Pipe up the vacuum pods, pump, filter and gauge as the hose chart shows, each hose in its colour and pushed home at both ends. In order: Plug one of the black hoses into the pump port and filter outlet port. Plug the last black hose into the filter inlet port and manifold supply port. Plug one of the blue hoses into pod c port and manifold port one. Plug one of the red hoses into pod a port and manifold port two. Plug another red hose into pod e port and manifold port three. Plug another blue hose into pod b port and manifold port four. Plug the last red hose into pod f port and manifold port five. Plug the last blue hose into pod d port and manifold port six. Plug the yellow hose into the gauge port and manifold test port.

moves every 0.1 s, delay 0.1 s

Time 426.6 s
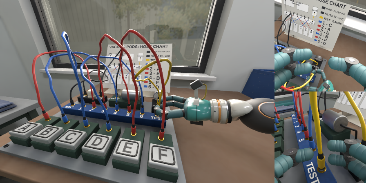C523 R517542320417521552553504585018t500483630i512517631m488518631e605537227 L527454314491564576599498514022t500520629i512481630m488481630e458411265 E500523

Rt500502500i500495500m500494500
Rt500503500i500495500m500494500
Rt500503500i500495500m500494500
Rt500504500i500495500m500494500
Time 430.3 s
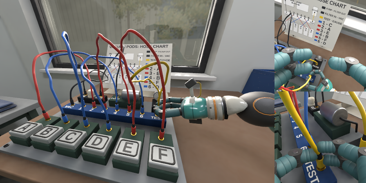C523 R517544321419530551555507583001t500489628i512503628m488510630e606534230 L527454314491564576599498514022t500520629i512481630m488481630e458411265 E500523

Rt500500499i500507501m500501499
Rt500492501i500515502m500508500
Rt500491501i500516502m500509500
Rt500492502i500513502m500509501
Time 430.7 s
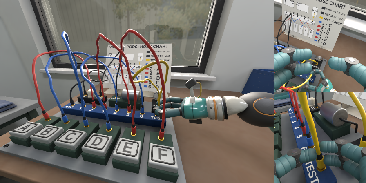C523 R517544321419530551555507583007t500486628i512508629m488512630e606534230 L527454314491564576599498514022t500520629i512481630m488481630e457411265 E500523

Rt500497501i500505501m500504501
Ri500501500
hold
Rm500499500
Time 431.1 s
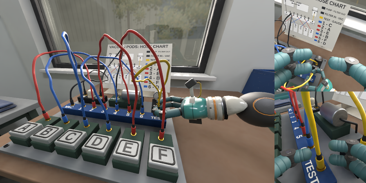C523 R517544321419529551555507583023t500479630i512520631m488520631e606535230 L527454314491564576599498514022t500520629i512481630m488481630e458411265 E500523

hold
hold
R511496493
R523491486
R528487483
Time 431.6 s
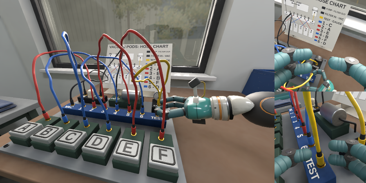C523 R520542319419530551555507583022t500480630i512519631m488519631e608534229 L527454314491564576599498514022t500520629i512481630m488481630e458411265 E500523

R528482482
R530477482500500500500
R531474481
R533472480
